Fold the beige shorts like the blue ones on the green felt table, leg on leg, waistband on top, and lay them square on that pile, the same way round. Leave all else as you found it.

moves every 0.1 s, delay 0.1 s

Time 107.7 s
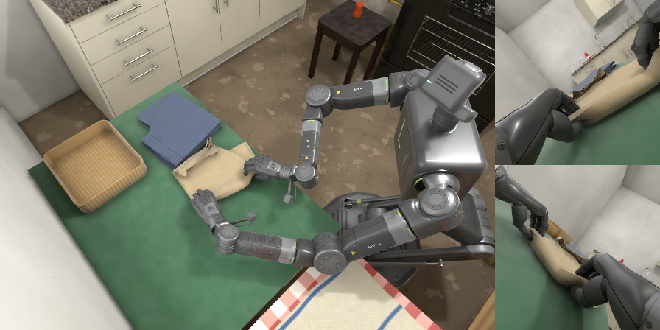C558 R499765413444580523426440530004t516541621i520560624m505561624r488560622l472561609e564729471 L459765388470580552539561431003t515459622i520440625m503440624r487442622l472441610e557744333

Rm500492497 Lt504473486i500519493m501508497r500503500l500502500
Rt504527486i499482493m500491497r500496499l500498500
Ri498482493r500496499l500498500 Lt504472485i500520492
R500498501 L500499501m500509496r501503499l500501500
R500497502t504528486i500481493 L500497502
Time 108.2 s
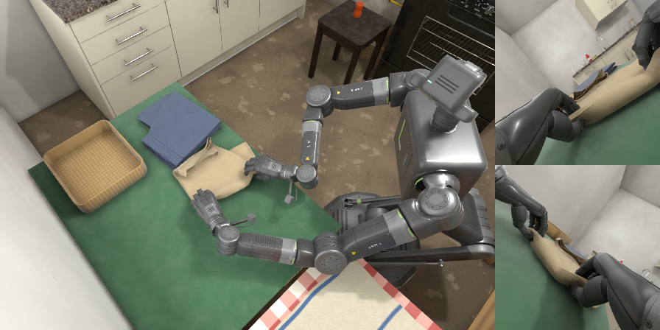C558 R499765413443579523427439530003t516541622i520560625m504560625r487558622l472558609e564729471 L459765388469579553539561432003t516459622i522441625m504440625r487443622l472443610e557744333

R500493503 L500493503499500500500l500501500
R499489503499500499500t504528485m500491496r500497499l500499500 L500489503t503471485
R499486503499500498500t503529485i497480492m500490496r500496499 L499485503498500499500
R499482503499500498500l500499500e497489503 L499482503i498520492
R499480503499500498500e496487503 L499480503498500499500r500503499l500501500
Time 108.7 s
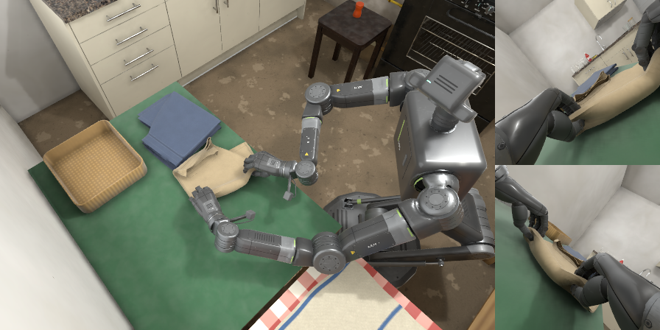C558 R498760414445581522425441531003t515541622i519560625m504559625r487557622l472557609e563726473 L458760389470580552540559430003t517458622i523441625m503441624r488444622l472444610e555741333

R499481503499500498500r500497499l500499500e497489503 L499480503498500499500m501509497
R499482503t505530484 L499481503498500499500t503470484m501510496
R499484503499500498500 L499483503498500499500
R499487502 L500487503i496520491
R500490502 L501491502499500500500
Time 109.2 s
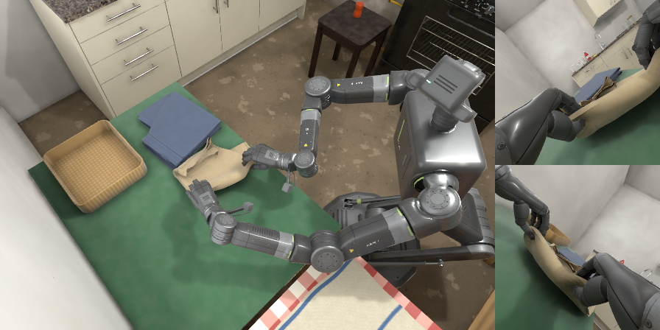C558 R497752416448583521423444531003t514541622i518560625m504559625r487556622l472556609e562722474 L457752390472583549541556428002t517459623i524441626m504441625r487445622l472445610e553736333

R501494501 L501494501
hold
Li497521491
hold
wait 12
R501494502500501499500 L501494502
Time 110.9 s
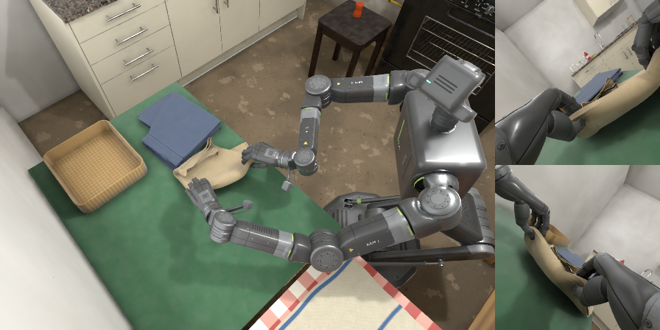C558 R497751416448583521423444531003t514541622i518560625m504559625r487556622l472556609e562721475 L457751390472583549541556428002t518459623i525442626m504441625r487445622l472445610e553736333

R500489503 L500489502499500500500
R500485503499500499500 L500485503498500499500e495487500
R500484504 L500484503
R500481505499500499500 L499481503499499499500
R500480505499500498500 L499479504498499499500
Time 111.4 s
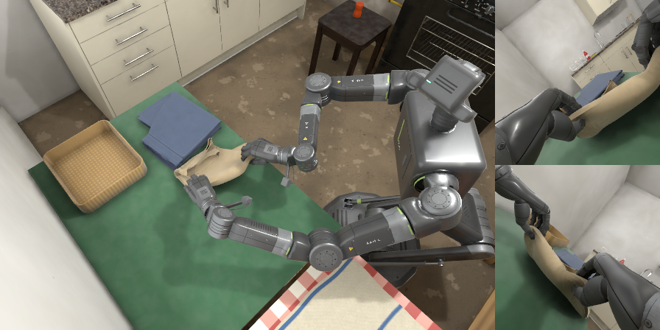C558 R496745417449584521423445532003t514541623i518560625m504559625r487556622l472556609e561718476 L456745391473584547542554427002t518459623i525442626m504441625r487445622l472445610e551731332

R500478505499500498500e498486504 L499477505
R500476506499500498500e498484504 L499475504498500500500
R500474507499500498500 L500474504498499499500
R500472508499500498500 L500471505498499499500
R500470508499501498500 L501470505497499499500
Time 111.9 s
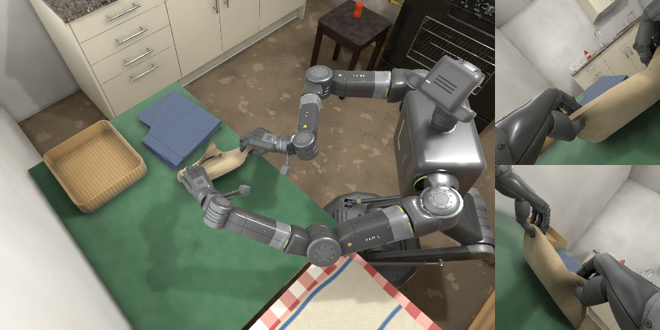C558 R495733419453586519420449533003t514541623i518560625m504559625r487556622l472556609e561711479 L455733393474586544544551426002t518459623i525442626m504441625r487445622l472445610e548723334

R501470509500500498500 L501469505497499499500
R501469509500499498500 L502469505498498499500
R502468510499497498500m501490496e502482510 L503468506499497499500r500502500l500501500
R502467511499497498500e503481512 L504467506498497499500
R502468512499497498500e503483510 L505467506498496499500
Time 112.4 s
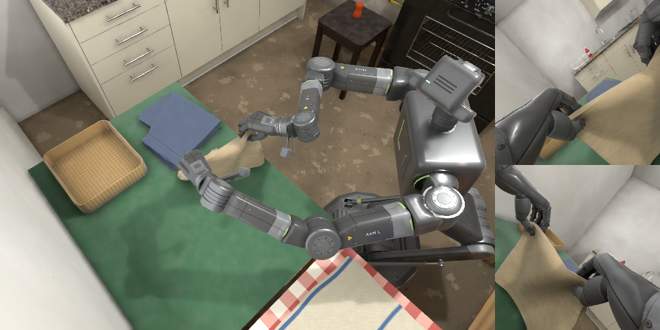C558 R495717424456588516418453531003t515541623i518560625m504558625r487556622l472556609e562702483 L456717396475588540547547426002t518459623i525442626m504441625r487445622l472445610e545713336

R503469512500497498500i502479492 L506468505498496499500
R503470511500497498500 L506470505499497499500
R503472510499497498500r501497500 L505472505499497500500
R502474510499497499500l501499500 L505474504498497500500
R502477509500498499500 L505476504498497500500
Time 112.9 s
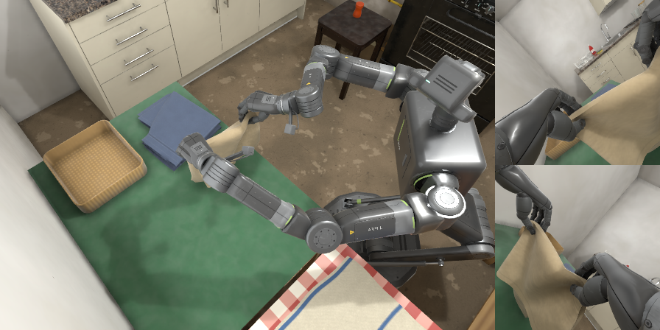C558 R496702429458590513414456527003t517541623i522559626m504558625r487555623l472556609e563695487 L458702398474590536552544427002t518459623i525442626m504441625r487446622l472446610e544705337

R502479508500498499500 L505478504499498499500
R503482507 L504482503499498499500
R502485506500499499500e503491504 L503486502
R502490504 L503491501
R502496503500500500500t503531483
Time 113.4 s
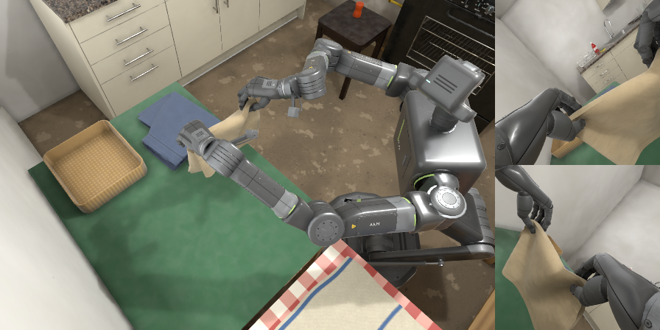C558 R496693432459591511413458524003t517541623i522559626m504558625r488555623l473555609e565690489 L459693400474591533555542428002t518459623i525442626m504441625r487446622l472446610e544699339

hold
hold
hold
hold
hold
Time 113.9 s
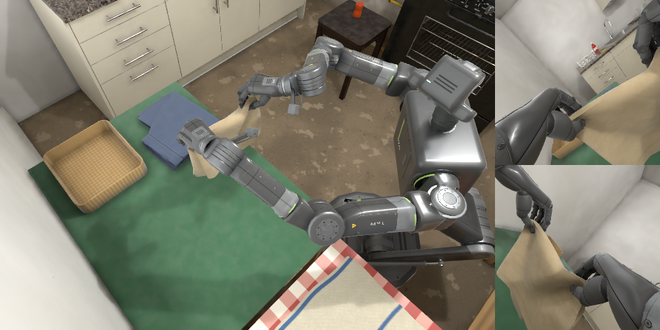C558 R496693432459591511413458524003t517541623i522559626m504558625r488555623l473555609e565690489 L460692400474591533555542428002t518459623i525442626m504441625r487446622l472446610e544699339

hold
hold
hold
hold
hold
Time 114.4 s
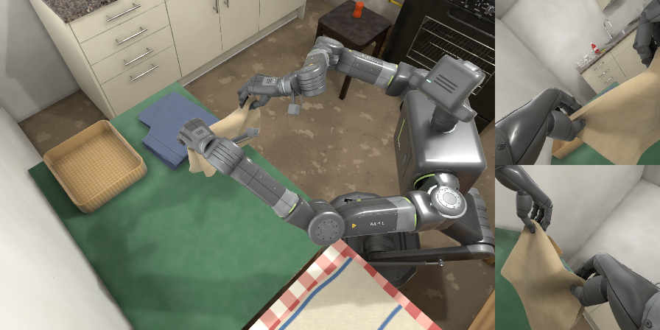C558 R496693432459591511413458524003t517541623i522559626m504558625r488555623l473555609e565690489 L460692400474591533555542428002t518459623i525442626m504441625r487446622l472446610e544699339

hold
hold
hold
hold
hold
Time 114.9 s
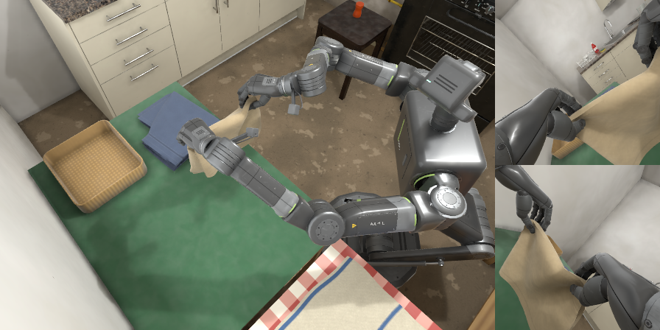C558 R496693432459591511413458524003t517541623i522559626m504558625r488555623l473555609e565690489 L460692400474591533555542428002t518459623i525442626m504441625r487446622l472446610e544699339

hold
hold
hold
hold
hold
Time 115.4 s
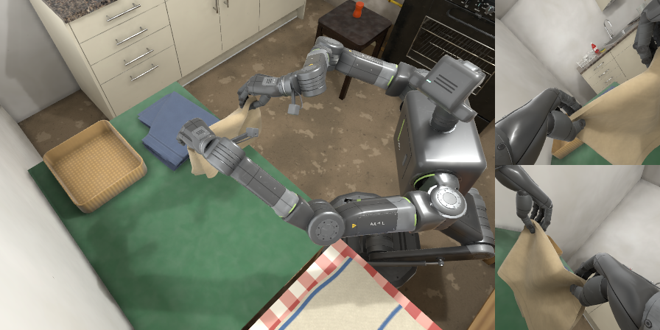C558 R496693432459591511413458524003t517541623i522559626m504558625r488555623l473555609e565690489 L460692400474591533555542428002t518459623i525442626m504441625r487446622l472446610e544699339

hold
hold
hold
hold
R499499505500499500500 L501500502500498500500
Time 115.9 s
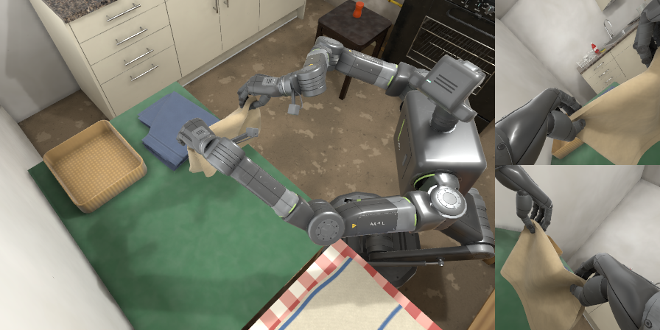C558 R496693432459591511413458524003t517541623i522559626m504558625r488555623l473555609e565690489 L460692400474591533555542428002t518459623i525442626m504441625r487446622l472446610e544699339

R498499509 L501499504500497500500
R497499513500498500500 L501499506500496500500
R496499515500497500500 L501499508500495501500e499499500
R495499518500497500500 L501499509500494501500
R494499519500496500500 L502499510500494500500
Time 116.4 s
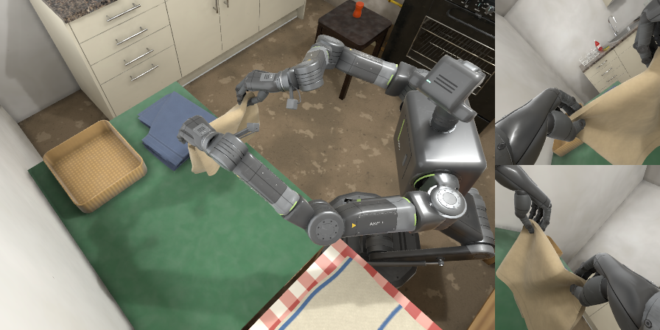C558 R494692437459591509412458520003t517541623i522559626m504558625r488555623l473555609e567692495 L460692403472591531560542432002t518459623i525442626m504441625r487446622l472446610e544699339

R493499521500496500500 L502499511500493500500
R492499523500496500500 L501499512500492500500
R492499523500495500500 L501499513500492500500
R491498524500495500500 L502498513500492500500
R490499525500495500500e510503517 L502498514500491500500
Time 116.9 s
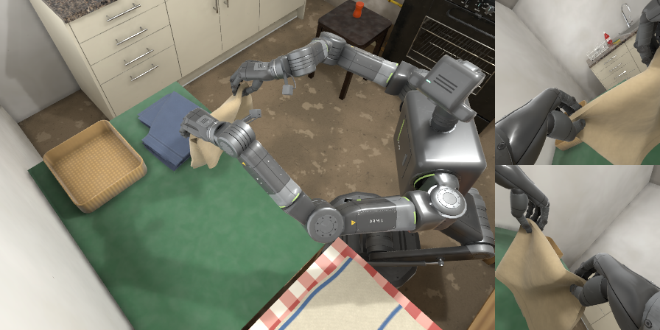C558 R489692448458591505410458513003t517541623i522559626m504558625r488555623l473555609e571695503 L460692410468591528568542441002t518459623i525442626m504441625r487446622l472446610e544699341

R490499526501495501500 L502498514500491501500
R490498527501495501500 L503498515500491501500
R489498527500495500500 L503498516500490500500
R488498527500495500500 L503499516500490500500
R488499526500494500500 L502499515500491500500
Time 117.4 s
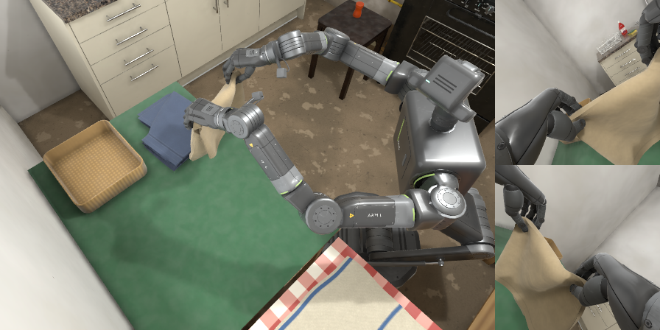C558 R483692461458591501409458503003t517541623i522559626m504558625r488555623l473555609e575696510 L461692418464591522577542453002t518459623i525442626m504441625r487446622l472446610e543697347

R489499525500494500500 L503499515500491500500
R489499525500495500500m500490495 L503498515499490500500
R489499525501495500500 L503498515499491500500
R489499523501495500500 L503498515500491500500
R490499521500496501500 L502499513500492500500
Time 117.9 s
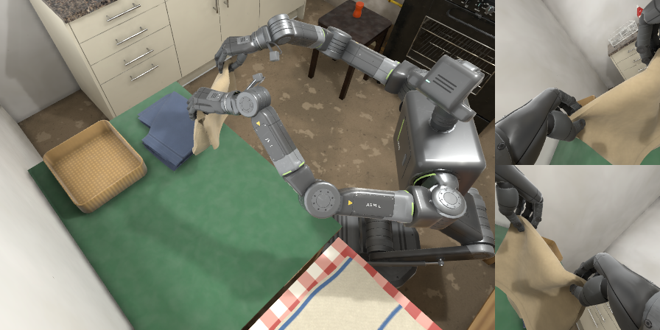C558 R476691475458591496410458492003t517541623i522559626m504558625r488555623l473555609e577697513 L462691428461591515585542467002t518459623i525442626m504441625r487446622l472446610e544694357

R490499520500496501500 L502499512500492501500
R491499519501496500500 L503499512500492501500
R491498517501497500500 L503499511500493500500e504491518
R492498515500497500500 L502499509499494500500e505489515
R494499513500497500500 L502499507500494500500e504490514
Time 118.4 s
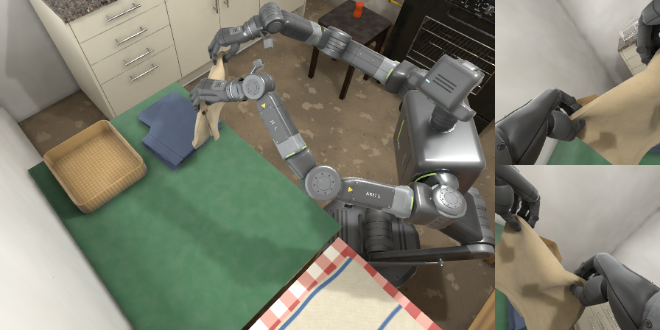C558 R471691483458591493410458486003t517541623i522559626m504558625r488555623l473555609e577697512 L462691435459590511588543477002t518459623i525442626m504441625r487446622l472446610e546690366

R495500511 L502500506500495500500e504493513
R495499510501499501500 L501499504500496500500e504493511
R498498506
hold
L501500496
